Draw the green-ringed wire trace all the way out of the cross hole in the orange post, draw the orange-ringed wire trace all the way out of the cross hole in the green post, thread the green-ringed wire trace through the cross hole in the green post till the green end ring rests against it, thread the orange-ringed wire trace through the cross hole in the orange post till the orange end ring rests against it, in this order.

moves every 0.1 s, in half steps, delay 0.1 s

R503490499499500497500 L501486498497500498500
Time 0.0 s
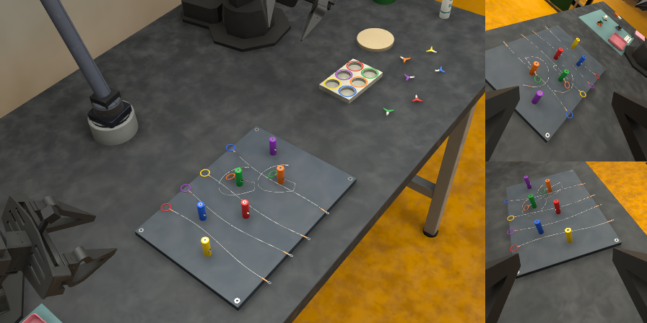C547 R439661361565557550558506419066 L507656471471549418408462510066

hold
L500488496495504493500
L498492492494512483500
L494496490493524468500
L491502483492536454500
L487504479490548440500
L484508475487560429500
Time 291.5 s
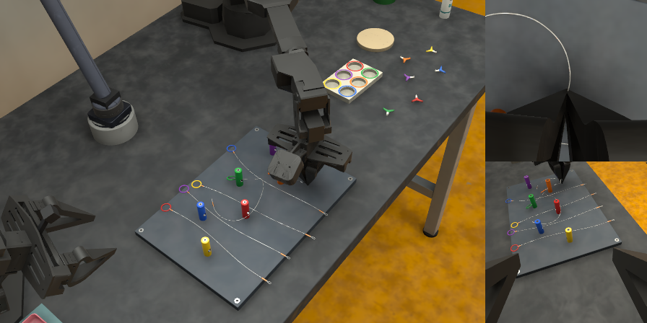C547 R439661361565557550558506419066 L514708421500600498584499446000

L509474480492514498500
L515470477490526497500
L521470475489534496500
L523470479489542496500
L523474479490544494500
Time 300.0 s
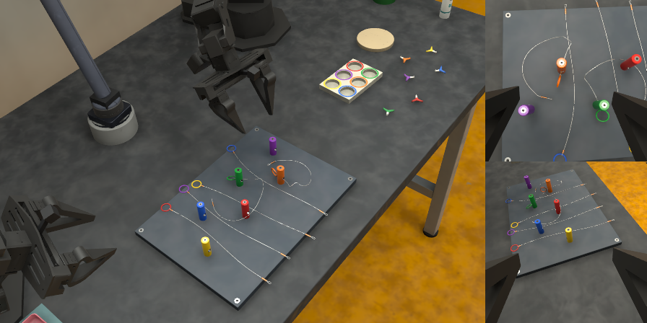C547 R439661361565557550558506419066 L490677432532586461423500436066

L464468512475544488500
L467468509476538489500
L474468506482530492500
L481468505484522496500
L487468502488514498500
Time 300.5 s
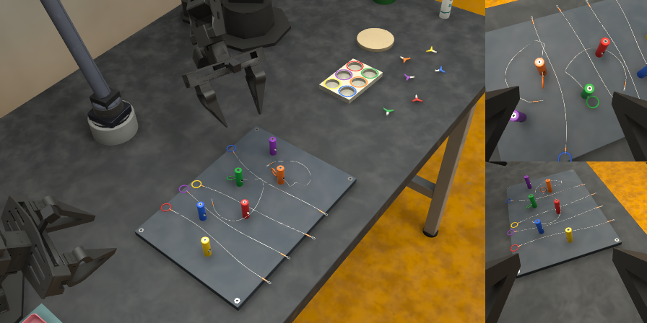C547 R439661361565557550558506419066 L484677435526579444409501459066

hold
hold
hold
hold
hold
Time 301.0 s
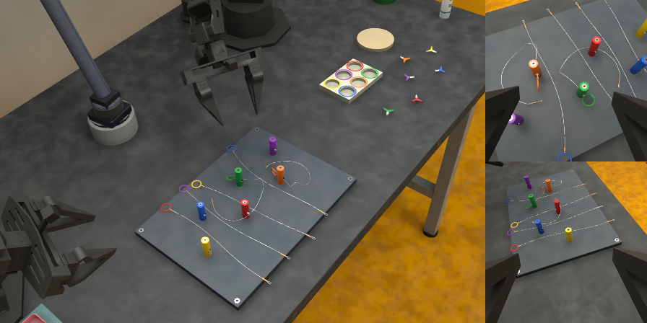C547 R439661361565557550558506419066 L483676435524577441407501463066

hold
hold
hold
hold
hold
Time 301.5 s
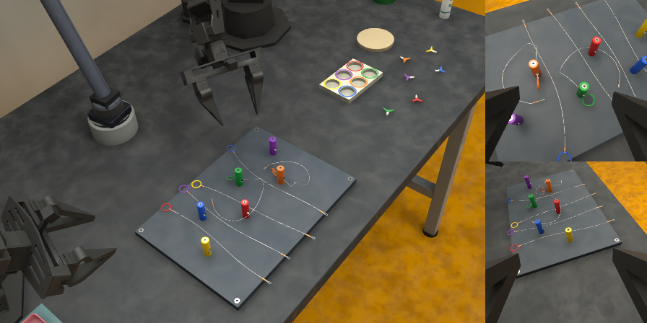C547 R439661361565557550558506419066 L483676435524577441407501463066

hold
hold
hold
hold
hold
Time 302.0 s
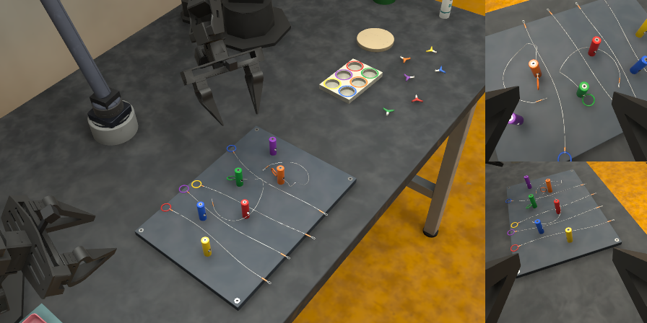C547 R439661361565557550558506419066 L483676435524577441407501463066

hold
hold
hold
hold
hold
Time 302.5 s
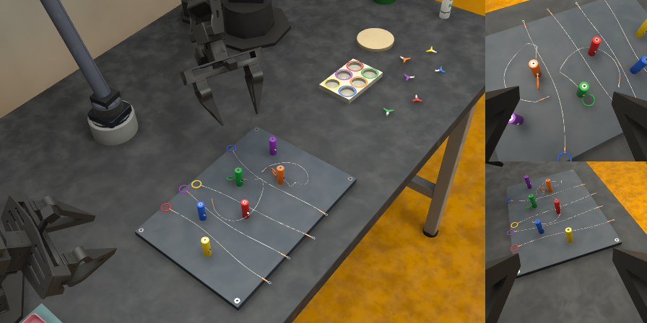C547 R439661361565557550558506419066 L483676435524577441407501463066

hold
hold
hold
hold
hold
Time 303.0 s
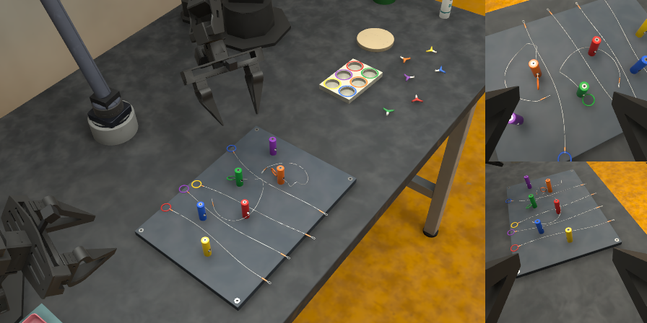C547 R439661361565557550558506419066 L483676435524577441407501463066

hold
hold
hold
hold
hold
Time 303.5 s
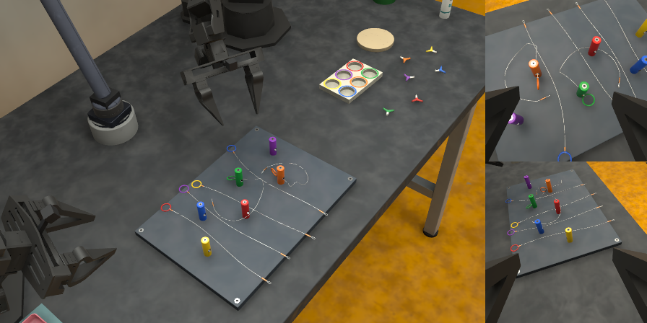C547 R439661361565557550558506419066 L483676435524577441407501463066

hold
hold
hold
